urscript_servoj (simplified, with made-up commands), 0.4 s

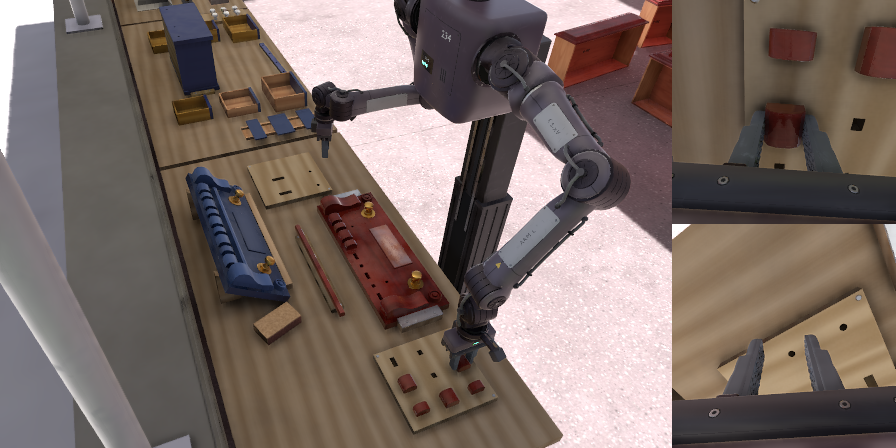R joints -21 1 8 112 63 -94 -44, 291 -339 104, -1 0 -100, 44 90 -1, 37. L joints 37 82 -93 89 -35 -6 4, 271 498 35, 0 0 -100, 100 0 0, 33. Torso joints 945. Base. Camera 827 1035 1137, -28 -68 -68, -93 38 1
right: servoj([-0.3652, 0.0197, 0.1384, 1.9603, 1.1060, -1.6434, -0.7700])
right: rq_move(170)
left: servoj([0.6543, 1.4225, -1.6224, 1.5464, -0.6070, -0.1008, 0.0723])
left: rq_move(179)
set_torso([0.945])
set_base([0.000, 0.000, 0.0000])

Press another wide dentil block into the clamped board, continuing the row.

right: servoj([-0.3642, 0.0193, 0.1400, 1.9592, 1.1053, -1.6439, -0.7710])
left: servoj([0.7073, 1.5350, -1.5567, 1.7543, -0.7349, -0.1676, 0.1417])
left: rq_move(255)
set_base([0.000, 0.000, 0.0001])
